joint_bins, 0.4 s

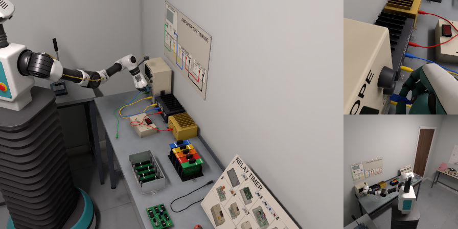R joints 48 14 41 -22 -87 146, 578 -493 100, 50 -21 -84, -76 -58 -30, 0, tips 16 37 105, 18 58 107, 7 45 63, -10 43 57, -22 42 51. Torso joints 451. Base. Camera -1124 -1164 1207, 78 23 -58, 31 -95 3

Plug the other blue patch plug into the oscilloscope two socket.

138 129 110 127 137 129 0 128 128 128 128 128 128 128 128 128 128 128 128 128 128 128 128 128 128 128
